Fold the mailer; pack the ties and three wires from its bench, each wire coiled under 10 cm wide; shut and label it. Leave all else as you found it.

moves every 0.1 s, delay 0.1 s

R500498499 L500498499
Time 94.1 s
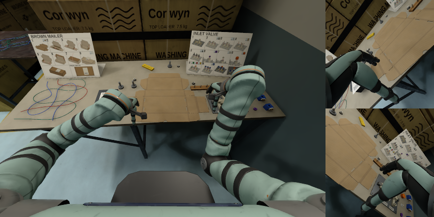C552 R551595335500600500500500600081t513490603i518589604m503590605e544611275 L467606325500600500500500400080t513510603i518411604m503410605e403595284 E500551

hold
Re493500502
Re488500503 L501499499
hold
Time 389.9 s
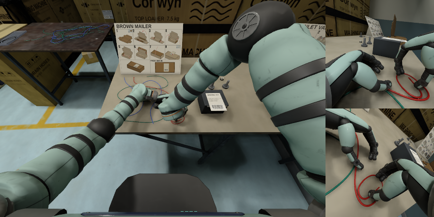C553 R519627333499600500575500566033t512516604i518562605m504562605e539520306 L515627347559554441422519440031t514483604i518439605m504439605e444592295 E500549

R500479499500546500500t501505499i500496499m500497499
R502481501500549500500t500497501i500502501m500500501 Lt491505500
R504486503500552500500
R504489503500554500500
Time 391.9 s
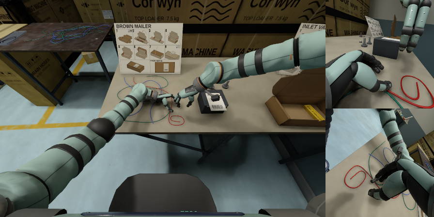C553 R522609338501600499401501516030t513518605i518561606m504561606e588519300 L514627347559554440422519440032t513483605i518439605m503439605e444592295 E500549

hold
R500499499501501500500
hold
hold
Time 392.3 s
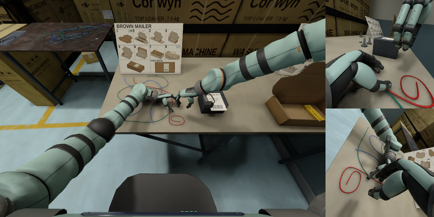C553 R522608338500600500410500543030t513518605i518561606m504561606e584512299 L515627347559554440422519440031t513483605i518439605m504439605e444592295 E500549

hold
hold
R499499499 Lt489505498
R498499499
hold
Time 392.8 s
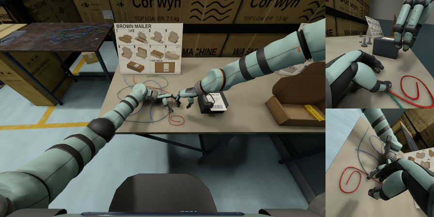C553 R522609338500600500409500542030t513518605i518561606m504561606e584511299 L515627347559554440422519440032t513483604i518439605m503439605e444592295 E500549

Lt489504499
hold
Lt489504500
R495505496500511500500t500502500i500498500m500499500
R489515490500530501500t500510498i500494499m500496499e458486508 L499501498t489503500
R486521486500544501500t500503500i500497500e449493511
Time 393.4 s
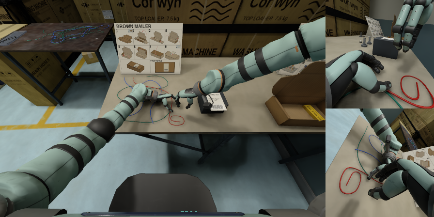C553 R521610337499600500412500548030t513518605i518560606m504560606e580510300 L514627347559554440422519440032t513484604i518439605m504439605e444592295 E500549

R487523485501548499500t500506499i500495499e460509513
R490522485500549499500t501514496i500490497m500495498e477526515
R493518487500549499500t500502500i500498500m500499500e489537516
R496516491500537499500t501507498i500495499m500497499e498542514 Le502498500
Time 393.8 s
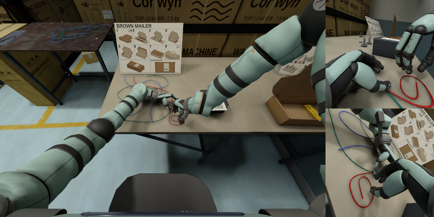C553 R516619331498600500463499593015t513527603i518553604m504556605e565513305 L515626347559554441422519440031t512482604i518439605m504439605e444592295 E500549

R498518494500518499500t499492502i500505502m500501501e505539510
R500515498500492500500t500487502i500510501m500507501e525534504 Le502498500
R501508501500465500500t499482502i500515501m500512501e542520496
R503502502500450500500i500512500e540502491 Lt491504499
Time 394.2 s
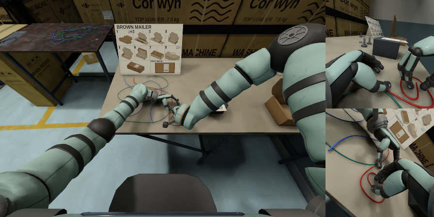C553 R515627329500600500489500599017t513526604i518555605m504556605e569529310 L515627347560554441423519440031t512483604i518439605m504439605e445592295 E500549

R504499502501444500500t500492500i500508500 Le500501499
R503499502500443501500i500504500m500503500
R503499502500443500500 Lt491503500
R503499502500443500500t498497500
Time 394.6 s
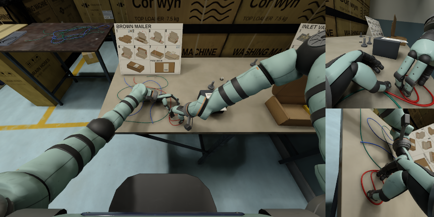C553 R515627330500600500422500562040t514514605i518567605m503565605e580527306 L514627347559554441422519440032t512483604i518439605m503439605e444592295 E500549

R504499501499444500500i500499500m500502500e493509504
R504499502499444500500e488516507
R505499502499444499500
R504499502499444499500m500502501 Lt492504499
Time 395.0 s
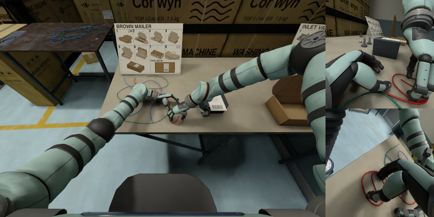C553 R516627331499600501401500483042t513512605i518567605m503566605e577530307 L515627347559554441422519440031t512483605i518439605m504439605e444592295 E500549

R503499502500444499500t499498500
R503499502500444499500
R503499502500444499500
R502499501500444498500
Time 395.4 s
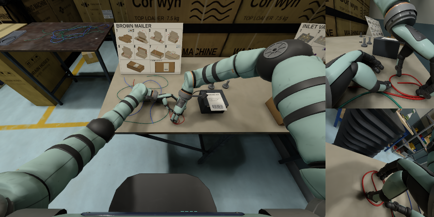C553 R518627332499600501447500415042t512512604i518567605m503567605e563536311 L515627347559554440422519440032t513483604i518439605m504439605e444592295 E500549

R502499500500443498500e459511499
R501499499500444498500
R501499499500444498500
R501499499500444498500t500499500e479496496 Lt492504500
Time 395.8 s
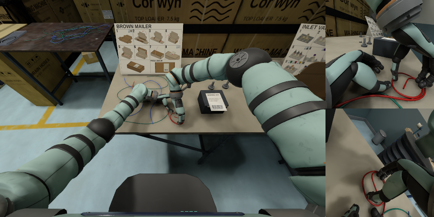C553 R518628333499600500528501404043t512511604i518567605m503567605e547540311 L515627347559554441422519440031t513483604i518439605m503439605e444592295 E500549

R501499500501444499500e490494498
R501498501501444499500e494489498
R501498500501443499500
R501498500501444499500
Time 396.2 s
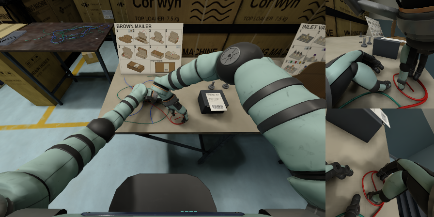C553 R518627333499600500591501458043t512511604i518567605m503567605e541536310 L515627347560554441422519440031t512483604i518439605m504439605e444592295 E500549

R501499500500445499500t501500500
R500499499500445499500e503481497 Lt493504500
R500498499500445500500
R500498499500446500500 Lt493505500
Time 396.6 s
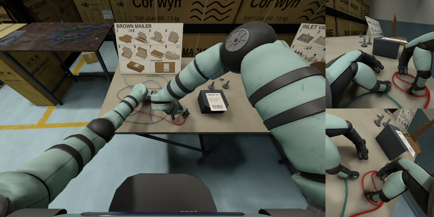C553 R518627333500600500591500541042t513512604i518567605m503567606e540526308 L515627347559554441422519440031t513483604i518439605m503439605e444592295 E500549

R501499499500446500500
R500499498500458500500
R501499498500480500500t499500500m500500499
R501499500
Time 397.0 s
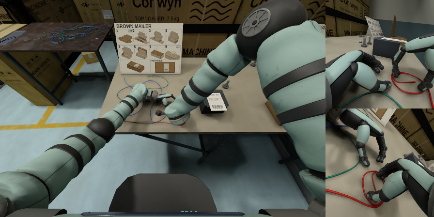C553 R518627332500600500538500593043t514512604i518566605m503568606e544519307 L515627347559554441422519440031t513483605i518439605m503439605e444592295 E500549

hold
Rm500499500 Lt494505500
hold
hold
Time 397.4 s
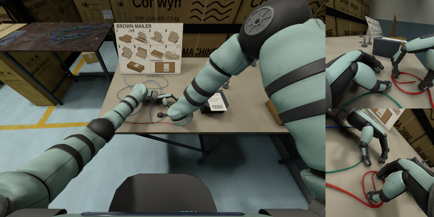C553 R518627332500600500534500594042t513512604i518566605m503567605e544518306 L515627347559554441422519440031t513483605i518439605m503439605e444592295 E500549

R501499500
hold
R501499500
hold
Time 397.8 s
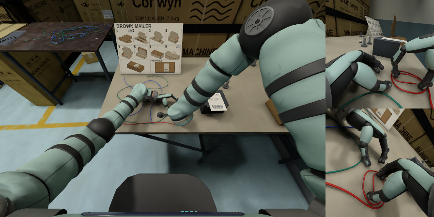C553 R518627333500600500534500594042t513512604i518566605m503566605e544518306 L515627347559554441422519440031t513483605i518439605m503439605e444592295 E500549

hold
R500498500500521501500t500503500i500497500m500498500
R500498500500542501500t500505500i500495500m500496500
R500496499500548500500i500495500m500496500 Lt494505500
R500491499500547500500t500501500i500499500m500501500
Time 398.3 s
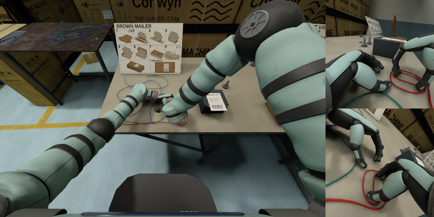C553 R519627333499600500561500579038t513514604i518564605m503565605e542521307 L515627347559554441422519440031t513483605i518439605m503439605e444592295 E500549

R500484499500546500500t500508499i500495499m500498500
R501479499500547500500t500501500i500499500
R502481500500550500500t500505499i500496500
R503486502500552500500t501513497i500491498m500495499
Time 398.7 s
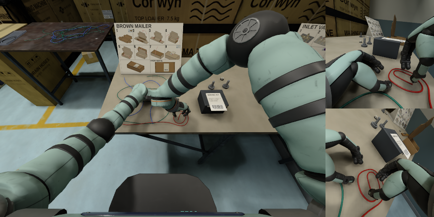C553 R519621333500600501598500520029t513519604i518560605m503562605e541523307 L515627347559554441422519440031t513483605i518439605m504439605e444592295 E500549

R503489503499553500500t500499500i500501500m500499500
R504490504499554500500
R504490503500554500500
R504489503501553501500 Lt494505500
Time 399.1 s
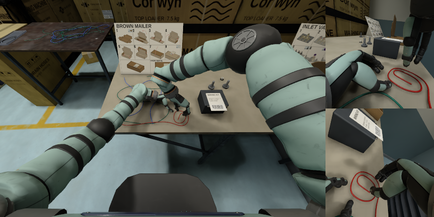C553 R520616334500600500581500442025t513522604i518558605m503560605e544529309 L515627347559554441422519440031t513483605i518439605m503439605e444592295 E500549

R504490503500553501500
R505490503500554500500
R505490503500554500500
R504490503501553501500
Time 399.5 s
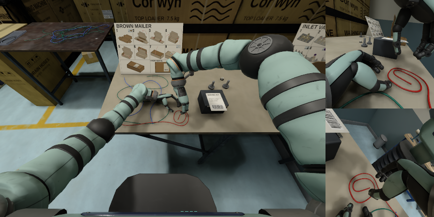C553 R521612336500600500513500401029t513518604i518561605m503560605e556533311 L515627347559554441422519440031t513483605i518439605m503439605e444592295 E500549

R503492502501553501500
R502494500500554501500 Lt494505500
R501496499500554501500
R501498499501554501500e542490483
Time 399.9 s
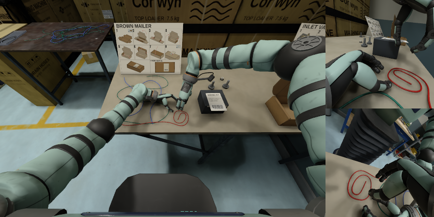C553 R522609338501600500436500423029t513518604i518561605m503560605e576533308 L515627347559554441422519440032t513483605i518439605m503439605e444592295 E500549

R500499499501554501500
R499498498501554501500
R498499497501554501500
R498498497501551501500
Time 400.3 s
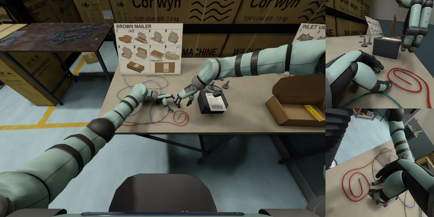C553 R522609338501600499400501495030t513518604i518561605m503560605e591526301 L514627347559554440422519440032t513483605i518439605m503439605e444592295 E500549

R499497498502531501500
R499497499502510500500
hold
R501499498500500500500
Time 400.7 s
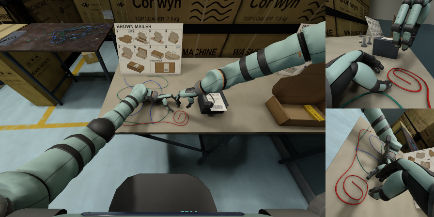C553 R522609338500600500409500542030t513518604i518561605m503560605e585513299 L515627347559554441422519440031t513483605i518439605m503439605e444592295 E500549

hold
Le496499502
Le492495505
Le492492506
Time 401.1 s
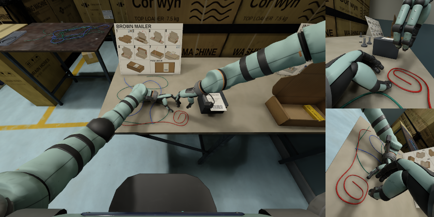C553 R522609338500600500409500542030t513518604i518561605m503560605e585512299 L514627347559554441422519440032t513483605i518439605m503439605e443591295 E500549

R499498500 Le493491506
Lt494504499e494491506
L499498497t497501500e493491505
L498493496t499493499i500504500m500502500e488493504
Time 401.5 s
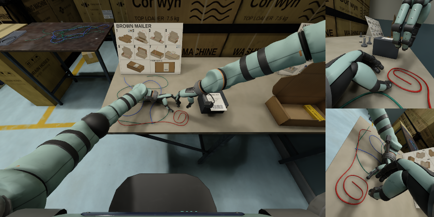C553 R522608338500600500409500542030t513518604i518561605m503560605e585512299 L515627347559554441422519440032t514483604i518439605m503439605e439587298 E500549

L497488495500497501500t501484497i500510498m500505499e478498500
L496485492500490501500t503475493i499515496m500508498e464504493
L494486488500482500500t500503501i500498501m500500501e452506487
L492490484500474500500m500497501e445502483
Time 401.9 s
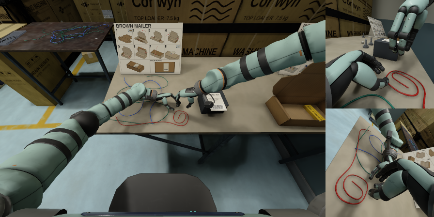C553 R522609338500600500409500542030t513518604i518561605m503560605e584512298 L514623345562555445426518435012t513470602i517448603m504443604e428587297 E500549

L492494480500469500500e448487489
L496494479501470498500t500507501
L497494480501473496500i500499500e488440524
L494497481500472497500e502457519
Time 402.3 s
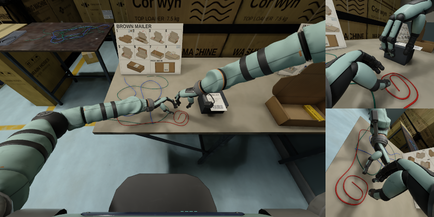C553 R522608338500600500409500542030t513518604i518561605m503560605e585512299 L512621339579556476460519410026t512480604i518441606m503440605e408577296 E500549

L492502478499465500500e509487509
L492504474500461501500e513517500
L493506473500464502500e518534495
L495509478499471501500
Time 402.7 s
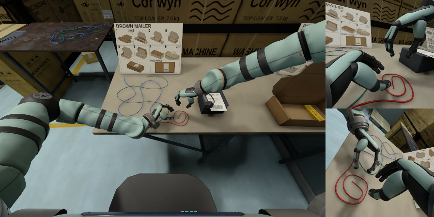C553 R522609338500600500409500542030t513518604i518561605m503560605e584512299 L508620331583553518508520402028t513481604i518441606m504440605e409569300 E500549

L498511486499481501500
L501512492499489501500
L501512496500495500500
L501510498
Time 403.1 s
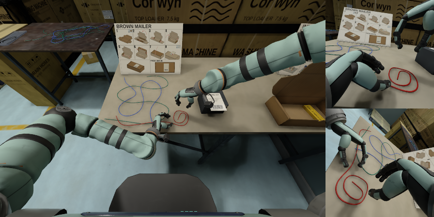C553 R522609338500600500409500542030t513518604i518561605m503560605e585512299 L506625326573555541537519409028t513481604i518441606m504440605e416581298 E500549

hold
hold
L500501499t498501500
hold
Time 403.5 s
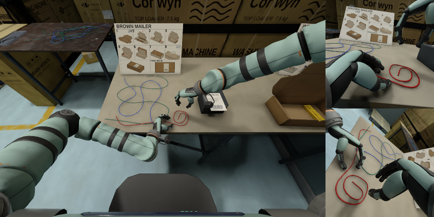C553 R522609338500600500409500542030t513518604i518561605m503560605e585512299 L506628326572554543538519410027t514480604i518441606m504440605e417583297 E500549

R499501498t500502500i500498500m500498500 L500500499499500501500t497501500
R498511495t500504500i500496500m500496500 L500500499498500502500
R496520493500499500500 L500500499497499503500
R495523492t500500501i500500501m500501500 L500500500496499503500t496502501
R495523492t500507499i500495499m500498500 L500500500496499503500m499501501
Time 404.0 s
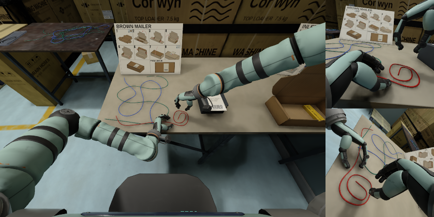C553 R521614337500600500409500542024t513521604i518558605m503557605e583515301 L506627326571557542539518410027t514480604i518441606m504440605e417583298 E500549

R496519493501499500500t500501500i500498500 L500500499
R497515495t500507499i500494499 Lt496502500
R498515497t501513496i500491498m500495499 Lm498501500
R499516497500494500500t500498500i500501500m500500501
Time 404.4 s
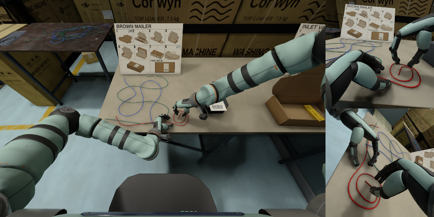C553 R520623334500600500409500541018t513525604i518555605m503556605e580521304 L506627326569560541539516409027t513480605i518441606m504440606e418581299 E500549

R499510496499473500500t500492501i500507501m500504501 Lt496502500
R503503497500453499500t499484503i500514502m500510501e538557493
R508499499501445499500t500486501i500513501m500510500 L501502500t496502500
R506500497500443500500t500490500i500510500m500510500 L501502502t496502499
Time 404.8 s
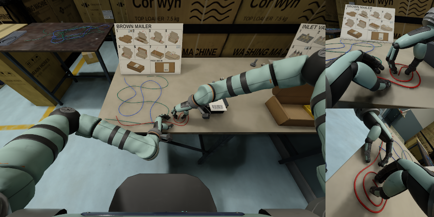C553 R520627333501600500400501504023t513522604i517558605m503558605e589537304 L506627326569560541539517409028t513481605i518441606m503440606e418581299 E500549

R503500496499442500500i501507500 L502502503
R502500496499442500500m500503500 L503502503t497502499m500501500
R502500497499443499500i501503500 L503502504
R503499497500443499500 L503502504t497500500m500499501
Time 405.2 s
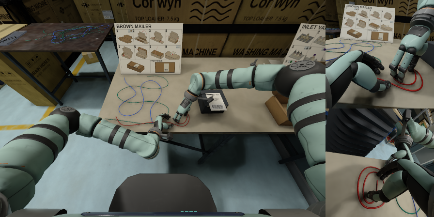C553 R522627332499600501432500426042t513512604i518568605m503567605e580546308 L507627327569560541539516409028t512482604i518441606m503442605e418581299 E500549

R503499497500442499500i500500499 L504502503m500498501
R503499497500442498500 L504502503t497499500m500497501
R503499497501442498500i500499500 L503502503m500496501
R502498498501442499500i500498500 L503502503
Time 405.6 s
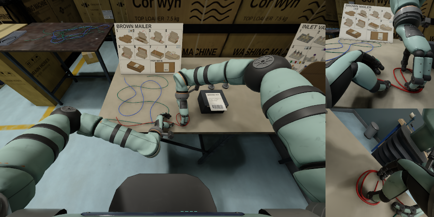C553 R523627330499600500512500401043t513512604i518569605m503566605e561544312 L508627328569560540539516409027t512482604i518441606m503443604e419581299 E500549

R501498499500442499500i500498501 L503502503500500501500t497499500m500496501
R501498500500443499500 Lm500496502
R501498500501442499500
R501499500501442499500 L501501500
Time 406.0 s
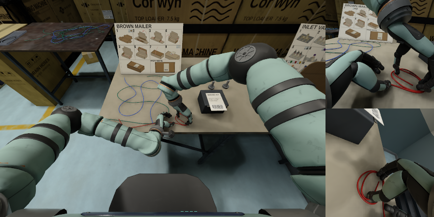C553 R523627330499600500584501445042t513512604i518567605m503566605e549536311 L509627329569560540539516409028t513482604i518441606m504441605e420581300 E500549

R501499500501443499500 Lt497499501
R501498500500444499500
R500498500500443499500
R500499499500443500500m500502501 Lt496500500m499499500
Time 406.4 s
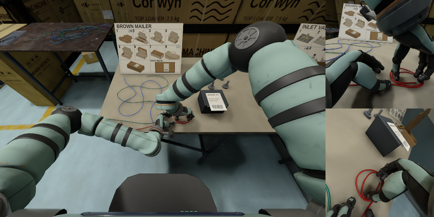C553 R524627330500600500596500530041t513512604i518567606m503566605e544526309 L509627329569560540539516409028t513481605i518441606m504439606e420581300 E500549

R501499498500444500500
R501499498500454500500t497503500i500496499m500497500
R502500498500493500500t496504500i500495500m500495500 Lt496500499
R502499500500532501500i500495500
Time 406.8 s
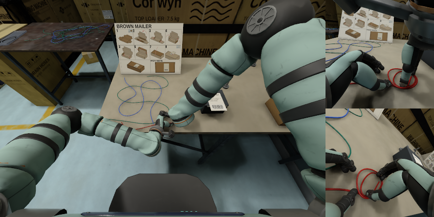C553 R523627330500600500544500590040t516513604i518566605m503566606e546518307 L509627329569560540539516409028t513481605i518441606m503439606e420581300 E500549

R501496501500547501500t498507499m500498499 Lt496500499m500500499
R500492500500548500500t501518496i500489497m500494498 Lm500501500
R500483500500547500500t502527492i499483495m500491497 Lm500501500
R500477500500548500500t499499501i500498500m500500501
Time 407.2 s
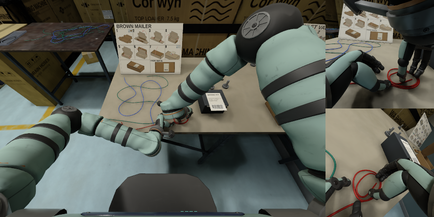C553 R524626330500600500586500552026t514521603i518559605m503561605e544521307 L509627329569560540539516409029t513481604i518441606m503439605e420581300 E500549

R499479502500550500500t499488503i500508502
R496483504500552500500 Lm500501500
R495484505500553500500
R496484505500553500500 Lt495499500
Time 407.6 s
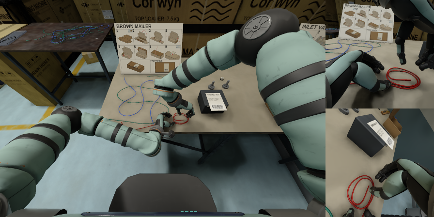C553 R523617331500600500598500480025t513521604i518559605m503560605e545523308 L508627329569560541539516409029t513481604i518441606m503439605e420581300 E500549

R496485505500553500500 Lm500502500
R496486505500553500500
R497488504500552501500
R498490503500552501500 Lt495499499
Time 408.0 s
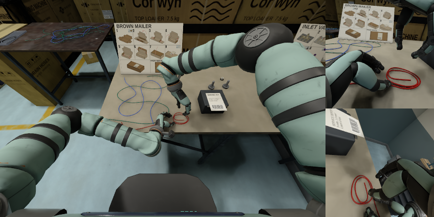C553 R520611334500600500552500415029t513518604i518560605m503560605e550529310 L509627329569560540539516409028t513481605i518441606m504440605e420581299 E500549

R500494501500552501500
R501498500500552501500 Lm499501500
R501500499501553500500e543501495
R501500498500548500500
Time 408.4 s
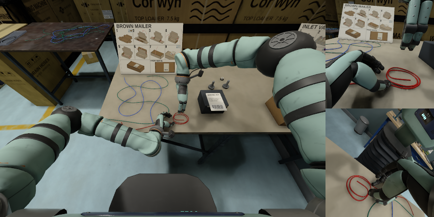C553 R519608335500600500476500403030t513518604i518560605m503560605e565532310 L508627329569560540539516409028t513481604i518441606m504440605e420581299 E500549

R500498498500529501500
hold
hold
hold
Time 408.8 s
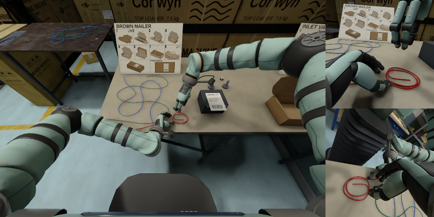C553 R519608335500600500436500424030t513518604i518560605m503560605e576531308 L508627329569560541539516409027t512481604i518441606m503440605e419581300 E500549

hold
Lm500501499
R500500499 Lt496500500
hold
Lm500501500
